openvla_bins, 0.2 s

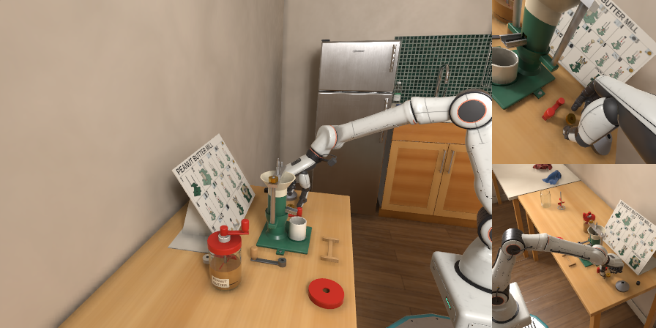R 172 153 1166, 1 94 34, -100 0 3, 25, tips 21 34 177, 22 98 178, 8 62 105, -14 57 94, -30 56 84. Base. Camera 568, -1 -94 -34

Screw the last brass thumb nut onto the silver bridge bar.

128 130 130 128 128 128 47 128 128 128 128 128 128 128 128 128 128 128 128 128 128 128 128 128 128
